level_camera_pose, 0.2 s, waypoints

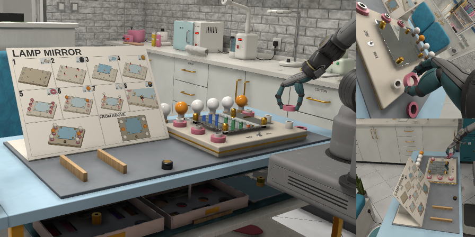R 359 286 1367, 1 100 1, -86 0 51, 33, tips 13 16 104, 20 61 105, 5 61 105. Base. Camera 1234, 1 24 97, 100 -4 0
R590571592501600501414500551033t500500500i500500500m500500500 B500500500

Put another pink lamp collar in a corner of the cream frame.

R590578588501600500409500541018t501519496i499492498m500490497
